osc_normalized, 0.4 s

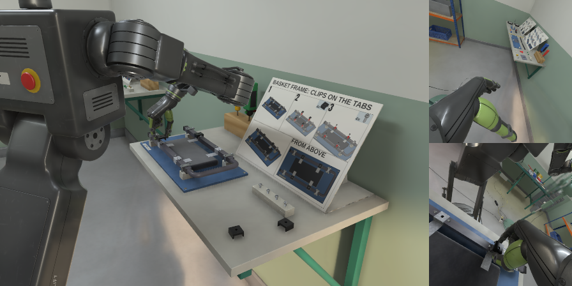R 394 -50 74, 1 1 -100, -76 65 0, 11, tips 16 29 124, 16 67 125, 6 45 63, -10 43 56, -22 42 50. L 333 481 368, 57 -50 -65, -45 -85 27, 96, tips 15 12 123, 21 -106 124, 4 -106 125, -13 -107 122, -28 -104 102. Base. Camera -515 -598 467, 87 33 -37, 36 -93 0

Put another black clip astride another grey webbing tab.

[-0.005, 0.009, -0.059, -0.002, 0.001, 0.024, 1.00, 0.000, 0.000, 0.000, 0.000, 0.000, 0.000, 0.000, 0.000, 0.000, 0.000, 0.000, 0.000, 0.000, 0.000, 0.000, 0.000, 0.000, 0.000, 0.000, 0.000, 0.000, -1.00, 0.000, 0.000, 0.000, 0.000, 0.000, 0.000, 0.000, 0.000, 0.000, 0.000, 0.000, 0.000, 0.000, 0.000, 0.000, 0.000, 0.000, 0.000]
